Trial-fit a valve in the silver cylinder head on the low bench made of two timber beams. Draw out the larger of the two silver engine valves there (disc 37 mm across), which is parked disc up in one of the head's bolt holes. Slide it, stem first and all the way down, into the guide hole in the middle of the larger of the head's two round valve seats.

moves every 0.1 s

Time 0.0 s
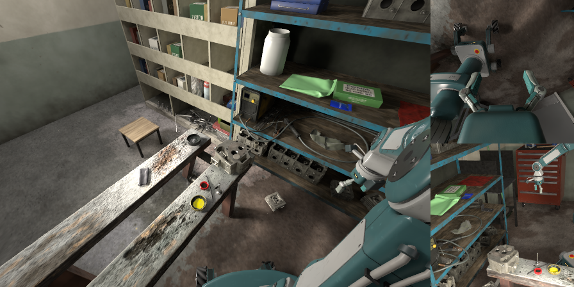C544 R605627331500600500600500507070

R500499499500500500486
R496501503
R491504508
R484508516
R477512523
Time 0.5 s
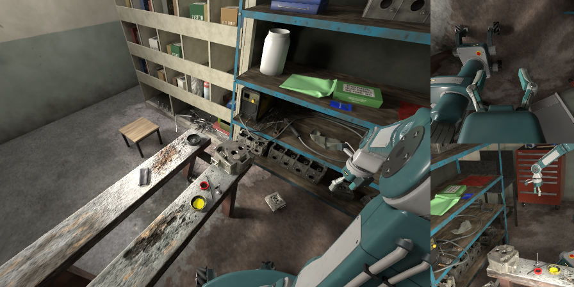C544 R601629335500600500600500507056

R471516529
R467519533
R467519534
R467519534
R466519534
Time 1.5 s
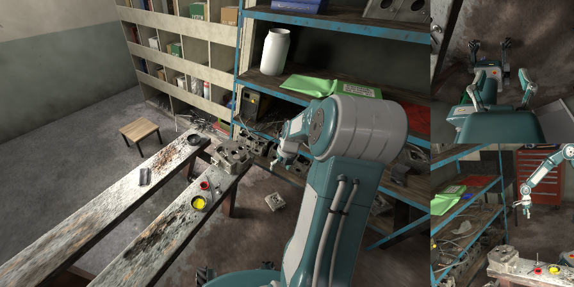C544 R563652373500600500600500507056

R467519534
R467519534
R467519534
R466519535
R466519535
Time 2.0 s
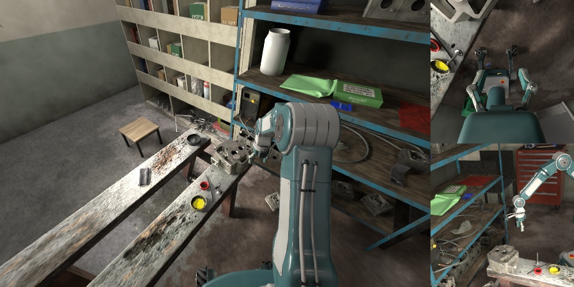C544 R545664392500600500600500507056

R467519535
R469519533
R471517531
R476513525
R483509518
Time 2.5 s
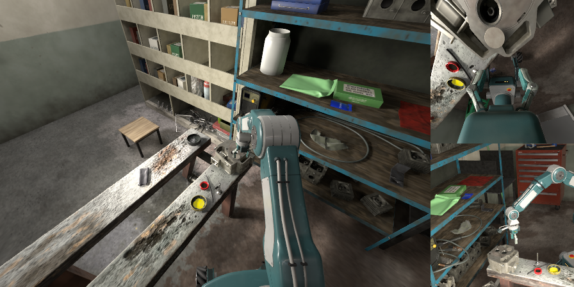C544 R529673408500600500600500507056

R490505511
R495502505
R499500501
hold
R501498500500500500500
hold
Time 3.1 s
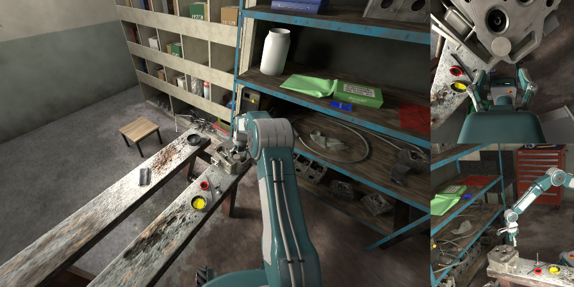C544 R527675410500600500600500507056

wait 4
R501497499
R501496498
hold
hold
hold
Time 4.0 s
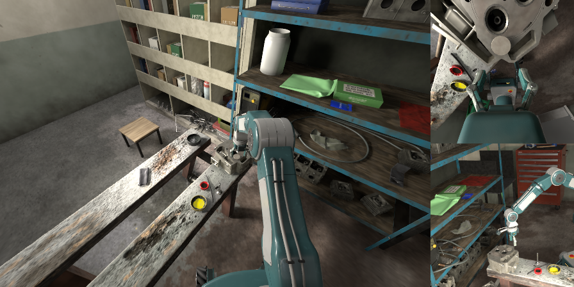C544 R527674410500600500600500507056

R500502505
R499506511
R499512515
R499516516
R500517511
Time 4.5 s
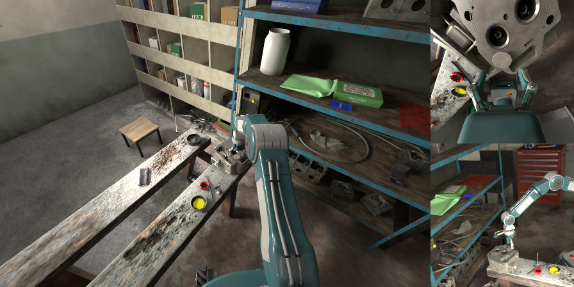C544 R527679416500600500600500507056

R500514505
R500508501
R500503500
hold
hold
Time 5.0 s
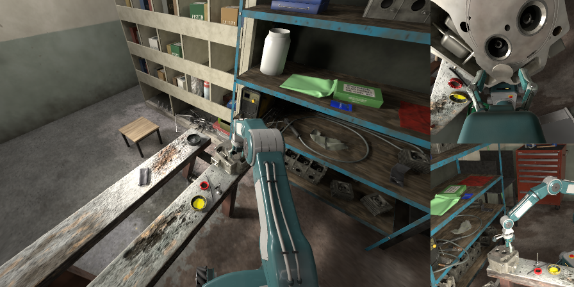C544 R527684418500600500600500507056

R501498499500500500460
R501498499500500500460
R501499499500500500460
R500499499500500500460
R500499499500500501490
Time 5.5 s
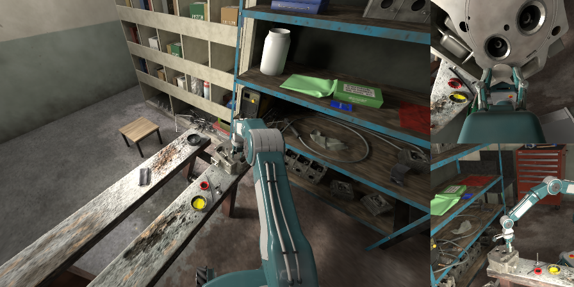C544 R527684418500600500600500507036

R500499499500500501490
R500499499500500500490
hold
hold
hold
R500493499
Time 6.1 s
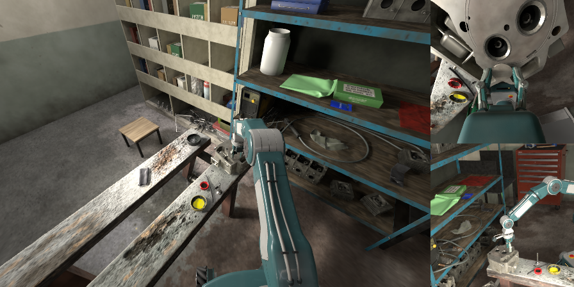C544 R527684418500600500600500507036

R500486499
R500475500
R500468500
R500461499
R500462499
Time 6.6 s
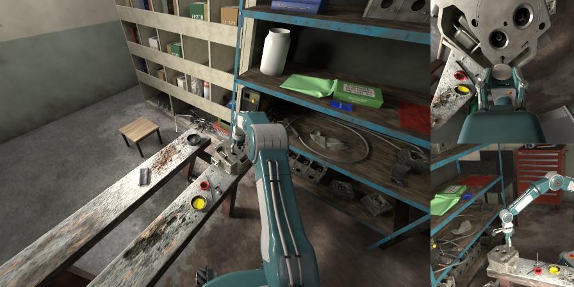C544 R527673418500600500600500507036

R500468503
R499476507
R498487515
R497496521
R497507518
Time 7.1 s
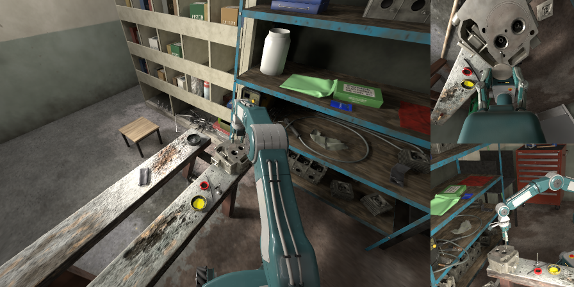C544 R525661424500600499600500507036

R498514511
R499515505
R500512501
R501507499
R501503498
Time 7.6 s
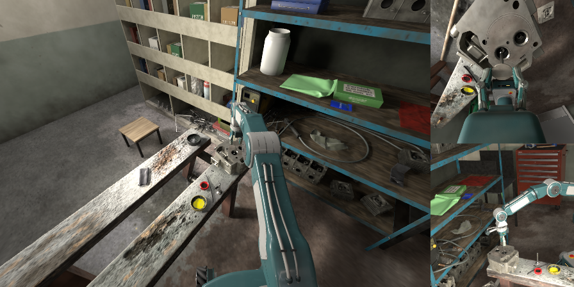C544 R525668427500600500600500507036

R501500499
hold
hold
hold
R501500499
R502501499
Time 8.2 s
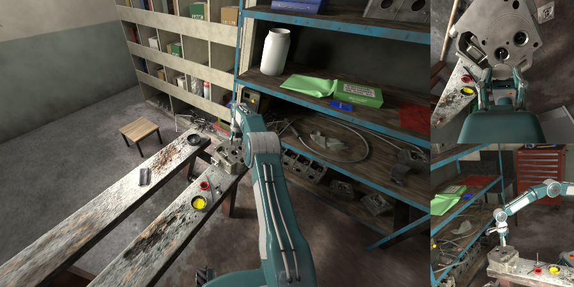C544 R525669427500600500600500507036

R502503499
R501503499
R501504499
R501504499
hold
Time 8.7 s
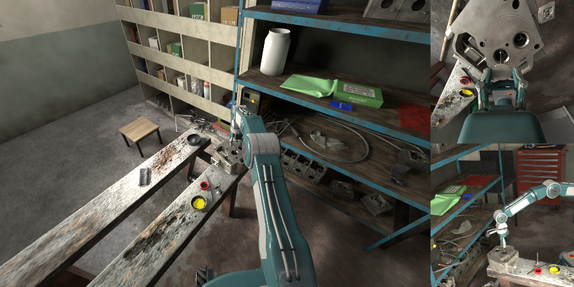C544 R525672427500600500600500507036

R500499499
hold
hold
R500503499
R500509499501500499500
R499516499
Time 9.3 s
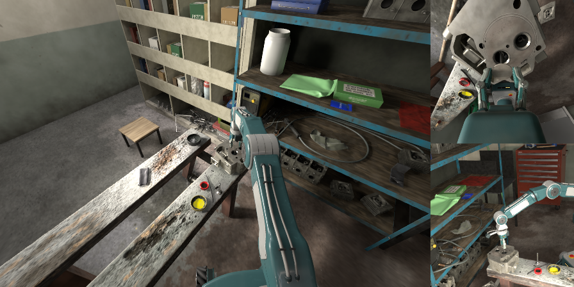C544 R525674427500600500600500507036

R499518499500500499500
R500518499
R500515499
R500511499
R500506499
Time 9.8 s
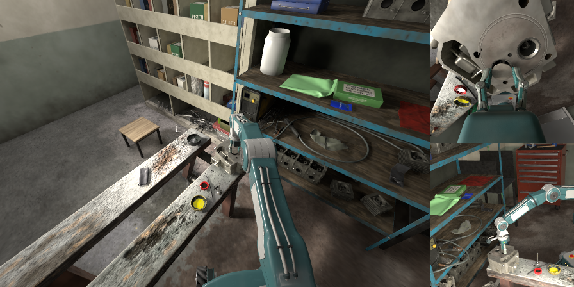C544 R525683427502600500600498507036

hold
hold
hold
R500499499500500500512
hold
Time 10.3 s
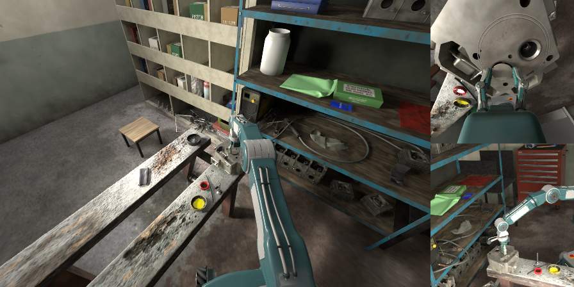C544 R525685427502600500600498507036

hold
R501498499
R501493499500500500522
R501484499
R501472495
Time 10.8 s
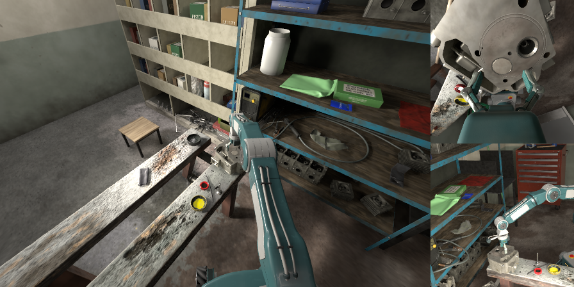C544 R525681427502600500600498507070

R501460489
R502455482
R502456476
R502463475
R502472480
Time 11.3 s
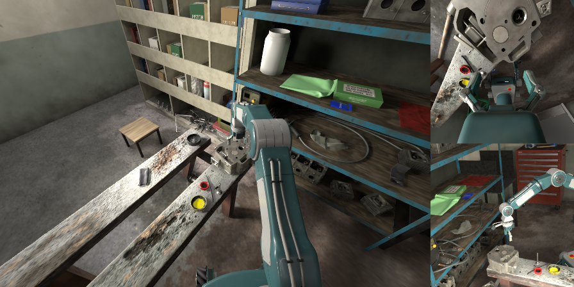C544 R525661418502600501600498507070

R502483488
R501492494
hold
hold
hold
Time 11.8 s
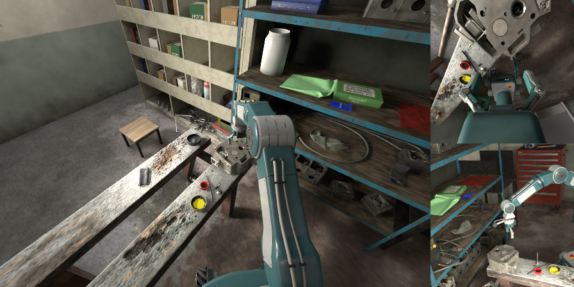C544 R526657415502600500600498507070

hold
hold
hold
hold
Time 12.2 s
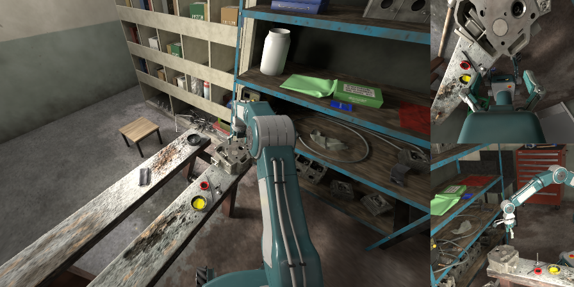C544 R526657415502600500600498507070

hold
R501498499
done
